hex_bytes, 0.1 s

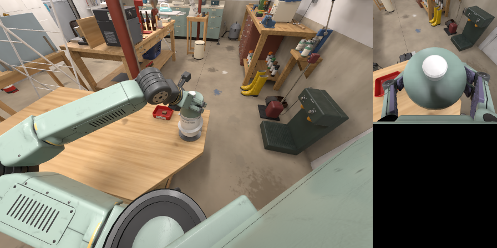R 25 343 423, 43 69 59, 80 0 -60, 98. Base. Camera 548, 0 75 66, 100 0 0

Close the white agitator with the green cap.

7F77FB8047F88097F741E800800800
